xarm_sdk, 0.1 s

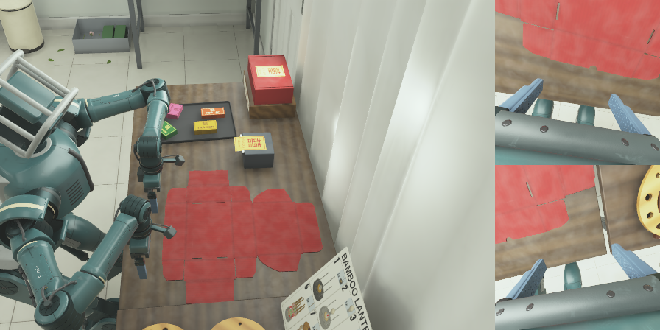R 339 -243 146, 0 0 -100, 0 -100 0, 110. L 353 0 134, 0 0 -100, 0 -100 0, 110. Base. Camera 536 -1081 1341, 7 71 -71, 100 -6 3
right.set_servo_cartesian([338.7, -242.5, 146.3, -180.0, 0.0, 0.0])
right.set_gripper_position(850)
left.set_servo_cartesian([352.6, 0.1, 134.1, -180.0, 0.0, 0.0])
left.set_gripper_position(850)
base.move(0.0, 0.0, 0.0)

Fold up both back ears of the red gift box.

right.set_servo_cartesian([347.7, -242.7, 144.8, -180.0, 0.0, 0.0])
left.set_servo_cartesian([361.3, 5.4, 133.1, -180.0, 0.0, 0.1])
